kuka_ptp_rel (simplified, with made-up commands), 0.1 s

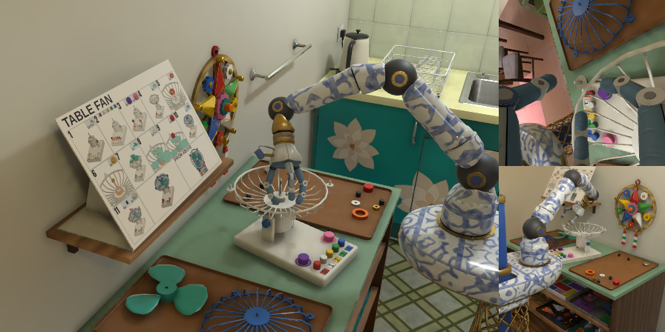R joints 2 41 19 78 28 77 64, 513 242 231, -34 57 -75, 39 -64 -66, 57, tips 0 -42 147, 29 17 147, -30 16 147. Torso joints 542. Base. Camera 114 1444 1007, 35 -81 -47, -91 -41 2

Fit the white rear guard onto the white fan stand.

PTP_REL {A1 -0.04, A2 0.02, A3 0.00, A4 -0.23, A5 -0.01, A6 0.17, A7 0.14}
